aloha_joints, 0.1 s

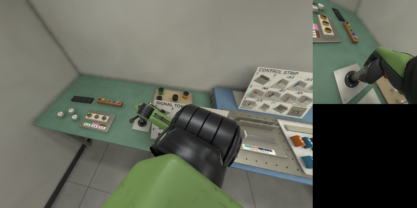R joints -12 22 127 -83 37, 402 -274 123, 0 0 -100, 90 -44 0, 16, tips 15 26 124, 15 69 125, 7 44 72, -10 41 63. Torso joints 767. Base. Head -52 54. Camera 95 -58 753, 36 -46 -81, -79 -61 0
[-0.205, 0.376, 2.212, -1.449, 0.643, 0.16, 0.015, 0.026, 0.124, 0.015, 0.069, 0.125, 0.007, 0.044, 0.072, -0.010, 0.041, 0.063, 0.767, 0.000, 0.000, 0.000, -0.909, 0.942]

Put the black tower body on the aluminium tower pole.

[-0.205, 0.383, 2.235, -1.458, 0.636, 0.25, 0.015, 0.016, 0.124, 0.015, 0.077, 0.125, 0.006, 0.043, 0.075, -0.010, 0.040, 0.065, 0.767, 0.000, 0.000, 0.000, -0.906, 0.942]
